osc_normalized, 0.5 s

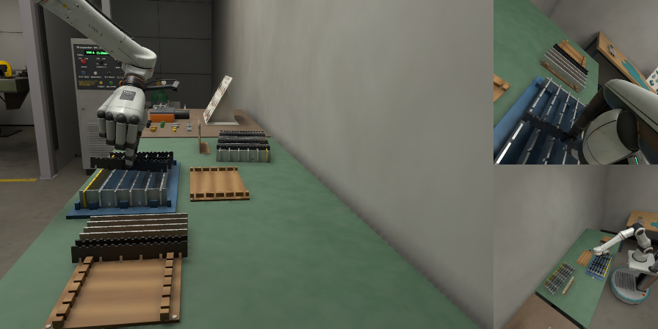R 512 126 92, -12 -3 -99, -28 -96 6, 0, tips 21 56 175, 23 75 178, 9 64 89, -15 61 79, -31 59 72. Base. Camera 482 -863 344, 33 91 -26, 94 -34 2

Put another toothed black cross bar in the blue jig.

[-0.003, -0.001, -0.034, 0.000, 0.000, 0.000, 1.00, 0.000, 0.000, 0.000, 0.000, 0.000, 0.000, 0.000, 0.000, 0.000, 0.000, 0.000, 0.000, 0.000, 0.000, 0.000, 0.000, 0.000, 0.000]
